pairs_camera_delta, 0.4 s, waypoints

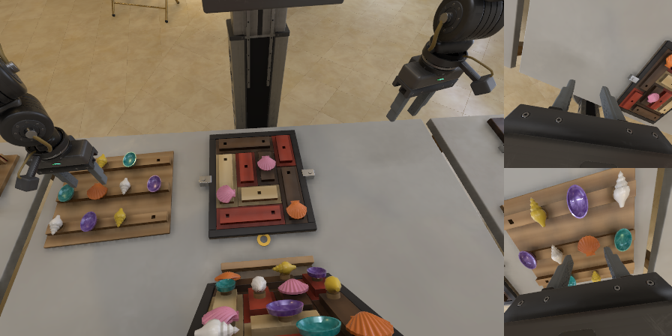R -392 30 611, 0 55 84, -99 11 -7, 58. L 341 -126 576, -1 54 84, -95 27 -18, 47. Camera 1393, 1 -54 -84

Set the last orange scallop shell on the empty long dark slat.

R: position x=-2 y=+25 z=+37 rotation rx=-0.1 ry=+0.2 rz=+0.3 | L: position x=+1 y=+0 z=+0
